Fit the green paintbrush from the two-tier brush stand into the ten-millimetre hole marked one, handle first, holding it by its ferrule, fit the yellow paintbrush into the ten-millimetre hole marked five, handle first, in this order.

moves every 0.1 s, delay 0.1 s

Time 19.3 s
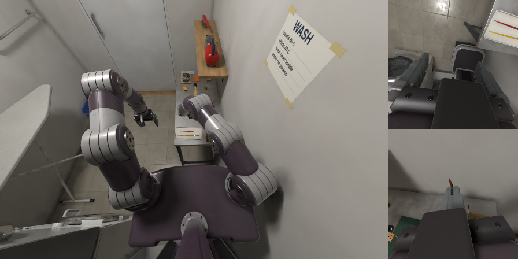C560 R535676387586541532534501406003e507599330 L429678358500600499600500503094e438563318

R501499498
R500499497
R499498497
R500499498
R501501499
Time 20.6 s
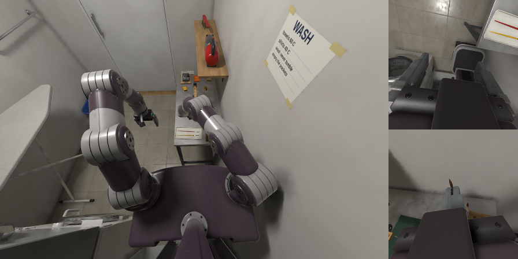C560 R534678386586541532534501406003e506600330 L429678358500600499600500503094e438563318

hold
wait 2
R501502498
R501504498
R501505499
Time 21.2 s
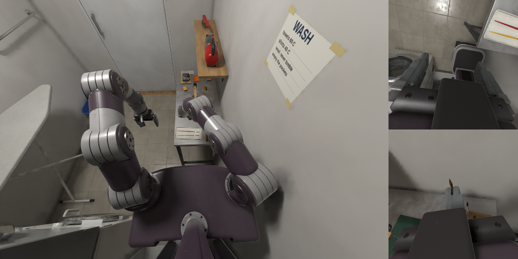C560 R534680386586541532534501406003e506601330 L429678358500600499600500503094e438563318

R501505499
R501505499
R501505499
R501504499
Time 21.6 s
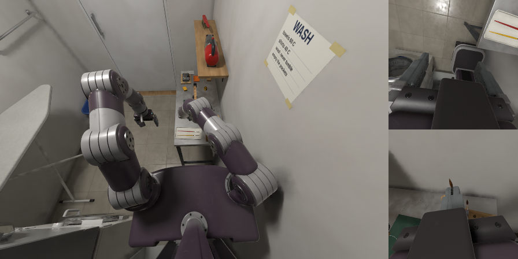C560 R534682386586541532534501406003e506604330 L429678358500600499600500503094e438563318

R501504499
R501505499
R501505499
R501505499
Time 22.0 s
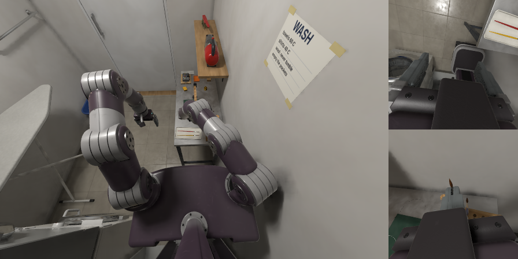C560 R534685386586541532534501406003e506606330 L429678358500600499600500503094e438563318

R501505499
R501505499
R501505499
R501504499
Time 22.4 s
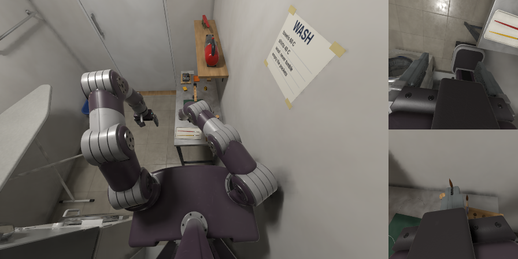C560 R534687386586541532534501406003e506609330 L429678358500600499600500503094e438563318

R501505499
R501505499
R501505499
R501504499
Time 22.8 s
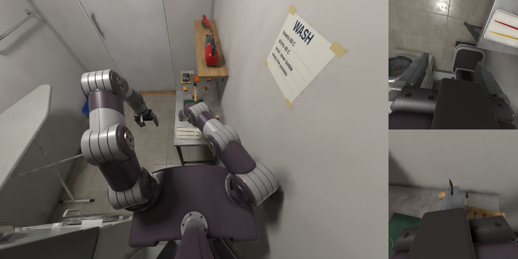C560 R534690386586541532534501406003e506611330 L429678358500600499600500503094e438563318

R502505499
R501505499
R501505499
R501505499
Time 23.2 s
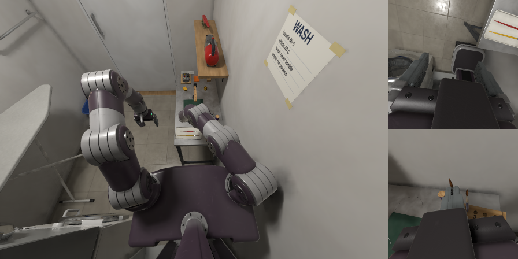C560 R534692386586541532534501406003e506614330 L429678358500600499600500503094e438563318

R501505499
R501504499
R501504499
R501504499
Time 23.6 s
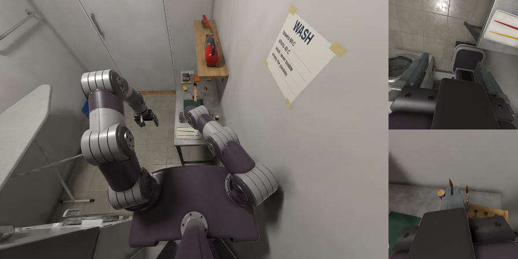C560 R534694386586541532534501406003e506617330 L429678358500600499600500503094e438563318

R501503499
R501502499
R501501499
hold
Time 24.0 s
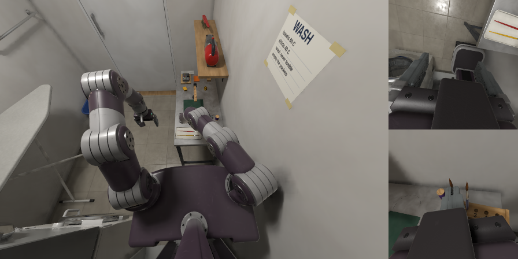C560 R534696386586541532534501406003e506618330 L429678358500600499600500503094e438563318

hold
R501499499500500500510
hold
hold
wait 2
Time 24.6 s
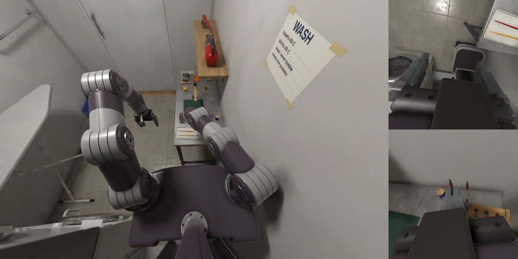C560 R534696386586541532534501406013e506618330 L429678358500600499600500504094e438563318

hold
hold
hold
R496499497
R491498495
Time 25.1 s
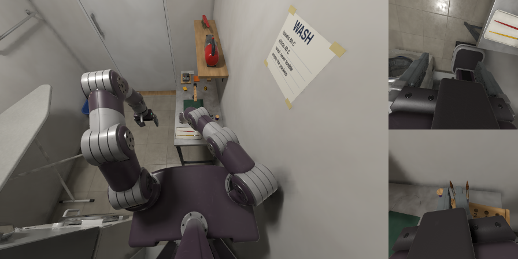C560 R534696386586541532534501406013e506618330 L429678358500600499600500503094e438563318

R487497493
R482496492500500501504
R474494489501500503500
R470492488502499506503
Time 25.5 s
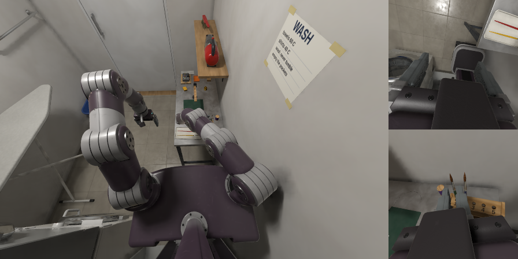C560 R527695383585541532534502406017e501617327 L429678358500600499600500503094e438563318

R477496491503498511500
R487500496504498516503
R493502498504499518500
R494502498504499518503
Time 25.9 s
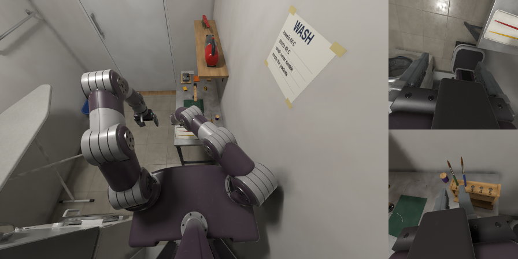C560 R518694381576554537536513408023e499606325 L429678358500600499600500504094e438563318

R493501497505498518500
R492501497504498518503
R492502497503498518500
R492503498503497518503
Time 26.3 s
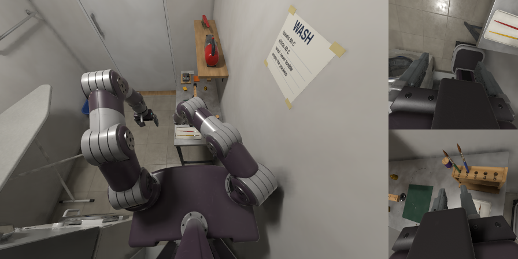C560 R514695380558569543533528410029e502594325 L429678358500600499600500503094e438563318

R492504498503497518500
R492504497502497518503
R492503497502497518500
R492503497502497518503
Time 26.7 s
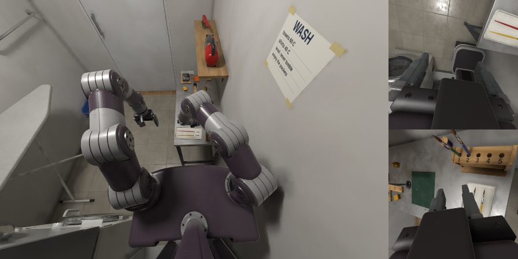C560 R509697379533581549526541413035e506587325 L429678358500600499600500503094e438563318

R491504497502496519500
R491505497501496518503
R491505497500496518500
R491506498500495518504
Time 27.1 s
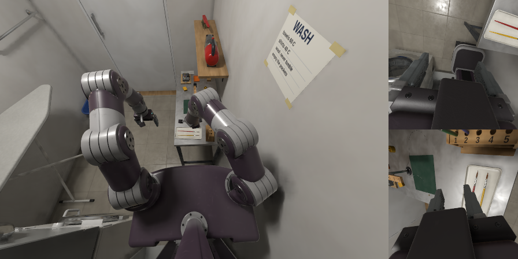C560 R505700378507586551519549415041e514586323 L429678358500600499600500503094e438563318

R491506498500495518500e525512488 Le500501502
R491505497500495518503
R492506495497497514500e521518483 Le500501502
R494507495494499509500e510511497
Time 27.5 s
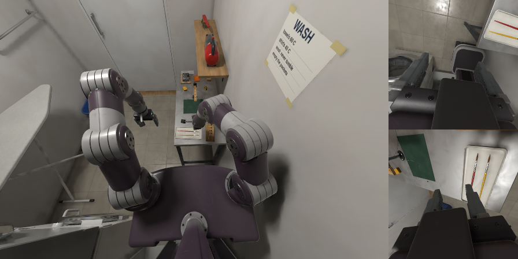C560 R500702377483586549511551415048e523591317 L428677358500600499600500503094e438562319

R493508496492500506503e501506509
R494509496489502501500
R495509494487503498500
R496508495488503497500
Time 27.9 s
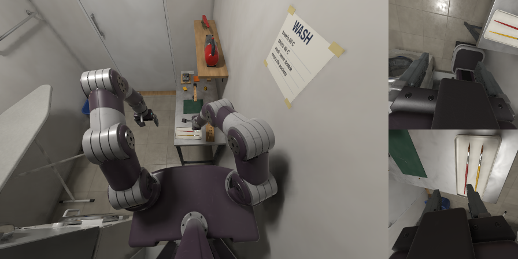C560 R498707375481591537508539408051e521592325 L428678358500600499600500503094e438563319

R498506495490502497500
R499503496494501499500
R500500496497501500503
hold
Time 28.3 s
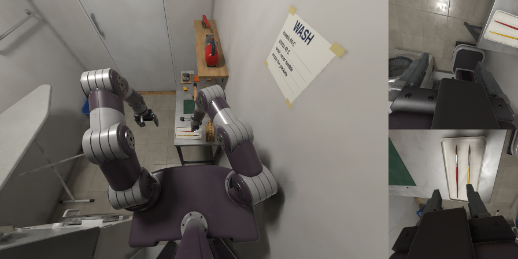C560 R498710373485596525506527404051e517589333 L429678358500600499600500503094e438563319

R501499499500500500500
hold
hold
R500498499
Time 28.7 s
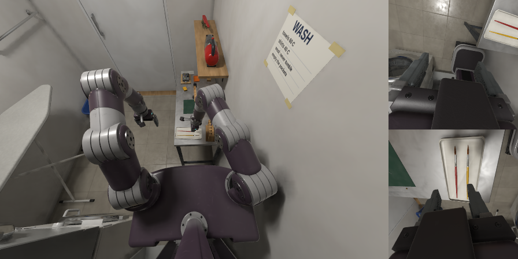C560 R498710373486596525506526404054e516590334 L428678358500600499600500504094e438563319

hold
hold
hold
R502500499
R504501500500500499500
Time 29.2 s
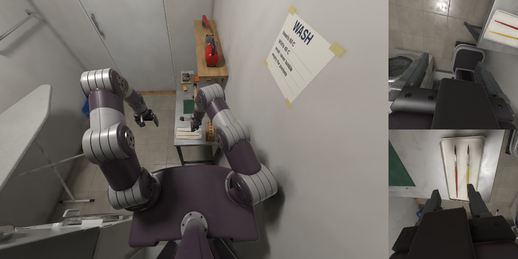C560 R497710373486596525506526404054e516589334 L428678358500600499600500504094e438563319

R507502501500501498500
R510504502500503497500
R513506503499503496500
R516508501498503495500
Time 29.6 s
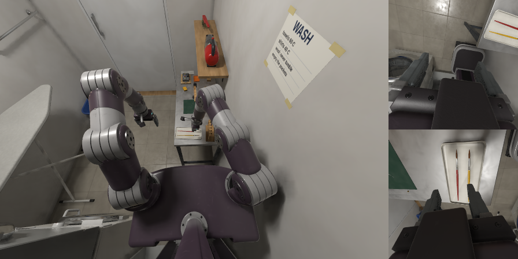C560 R500711375490596525505526403054e517591335 L428678358500600499600500503094e438563319

R515509499496504495500
R514511495494504496500
R510512491491503499500
R504512487490502502500
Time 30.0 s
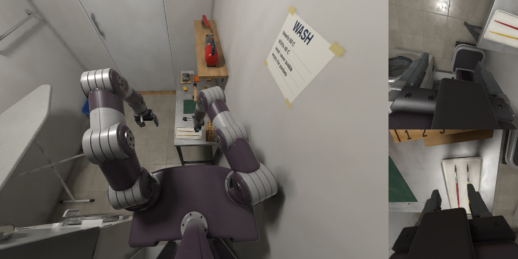C560 R507717373497599516500516401054e519596336 L429678358500600499600500503094e438563319

R497511486490502505500
R491509486491501508500
R485506488492500511500
R480504492494499514500
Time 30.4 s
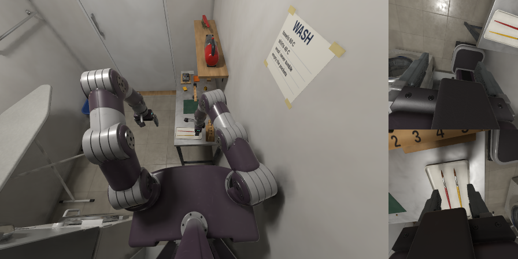C560 R504721368489599504498504400054e521600338 L428678358500600499600500504094e438563319

R478501496496499516500
R478498500498499515500
R480496502500499514500
R483495503502500512500
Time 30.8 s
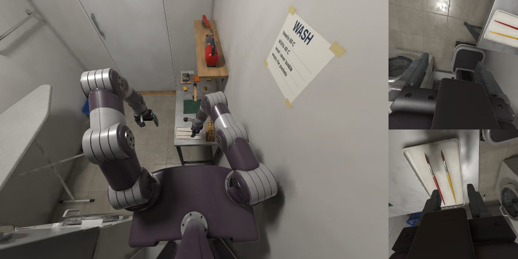C560 R494721367466594498499498400054e523604339 L428678358500600499600500503094e438563319

R488495503502500509500
R494496502501500506500
R498498500
hold
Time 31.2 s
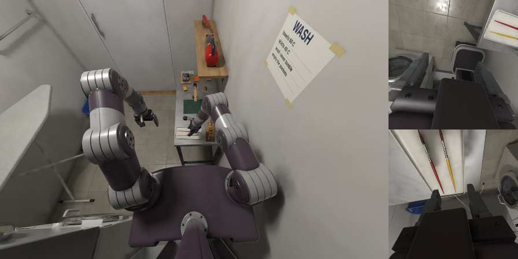C560 R490720368458591500499500400054e524605339 L428678358500600499600500503094e438563319

hold
R501509499501500500478
R502520500501500500465
R503526499
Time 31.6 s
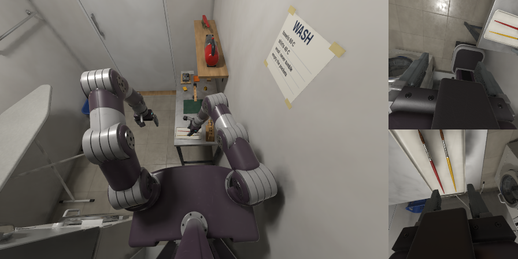C560 R490725369458591501499500400019e524609339 L429678358500600499600500503094e438563319

R503526500
R502520500
R501513499
R501508499
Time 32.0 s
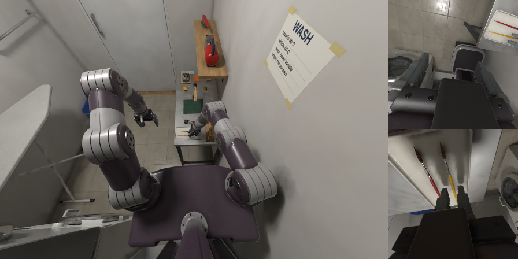C560 R491734369458591500499500400019e524619338 L428678358500600499600500503094e438563319

R500506499
hold
hold
R501500499500500501496
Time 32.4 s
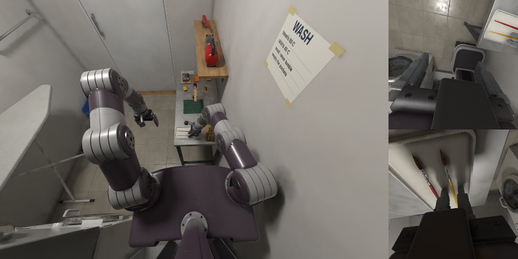C560 R491736369458591501499500400019e524620338 L428678358500600499600500503094e438563319

R501499499500500501481
hold
hold
hold
